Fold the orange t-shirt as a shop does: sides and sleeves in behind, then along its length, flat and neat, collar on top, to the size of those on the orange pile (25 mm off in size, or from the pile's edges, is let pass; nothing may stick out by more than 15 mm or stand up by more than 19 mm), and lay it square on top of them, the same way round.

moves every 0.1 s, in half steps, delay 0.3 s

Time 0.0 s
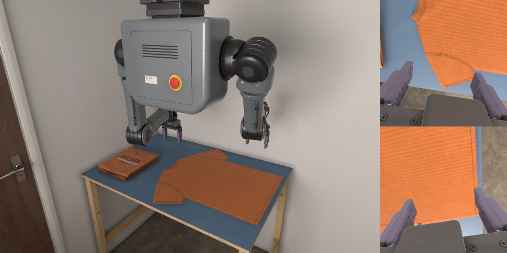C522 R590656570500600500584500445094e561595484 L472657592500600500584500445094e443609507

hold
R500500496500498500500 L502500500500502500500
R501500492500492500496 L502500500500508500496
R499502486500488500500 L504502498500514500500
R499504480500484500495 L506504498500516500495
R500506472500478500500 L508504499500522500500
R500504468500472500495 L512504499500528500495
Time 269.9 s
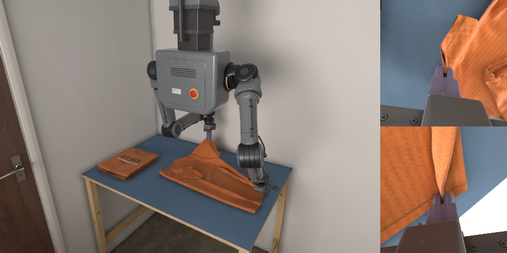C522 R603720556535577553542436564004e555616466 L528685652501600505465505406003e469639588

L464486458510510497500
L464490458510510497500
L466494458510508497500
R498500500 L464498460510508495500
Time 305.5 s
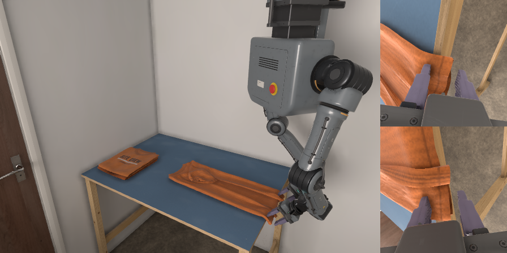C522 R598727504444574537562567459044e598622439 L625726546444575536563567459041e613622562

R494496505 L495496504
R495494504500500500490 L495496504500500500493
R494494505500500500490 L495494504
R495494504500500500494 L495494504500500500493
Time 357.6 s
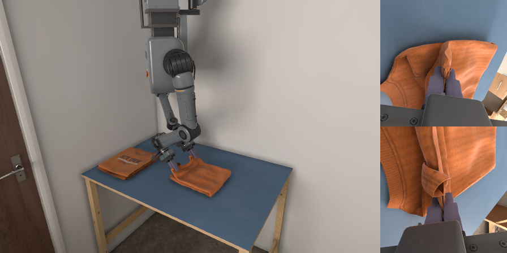C522 R476709592554574459559433456007e497625552 L508709630554574460559433455008e445608710

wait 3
R498504501 L498504501
R495510504 L495510504
R492514506 L490514506
R492518506 L488518507
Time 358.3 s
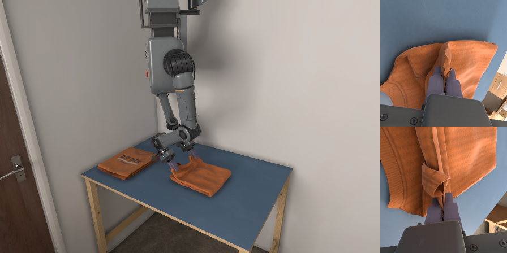C522 R476709592554574460559433456007e496625552 L508709630554574460559433455008e445608710

R493520504 L491520508
R493518504 L492518506e505504493
R494518505 L491518505e505504493
R495518504502500499500 L494518505e501506492
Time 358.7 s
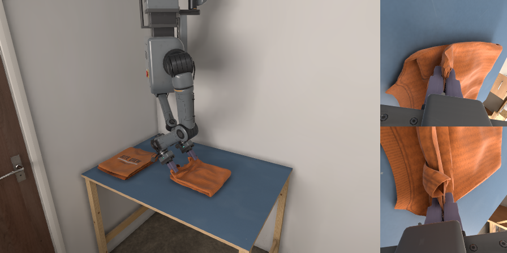C522 R475713593554574459559433456007e493625555 L506713632554574460559433455008e444609709

R497516503 L496514501e499506493
R498512501501498502507 L496512501500498500506e501506494
R498506501 L498506501
R499502498500500500500
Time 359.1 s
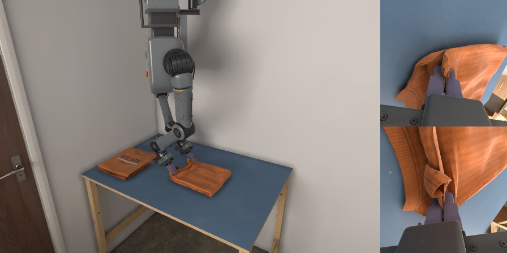C522 R474717594554574460559433455007e489624557 L505717633554574460559433455008e445610707

R500500500
hold
hold
hold
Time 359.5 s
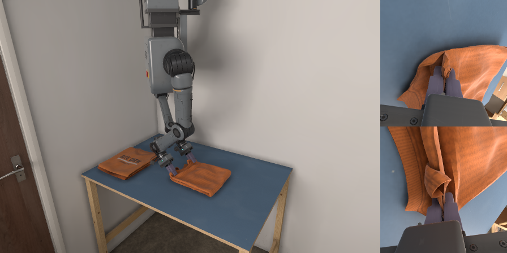C522 R473718594554574460560433455014e489625557 L504718633554574460560433456014e445611707

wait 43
R500500500500500500507 L500500500500500500507
R502498499 L502500499
R503498497500500500514 L503498497500500500514
R505496496 L505496496
R505494496 L505494496
R505494496 L505494496
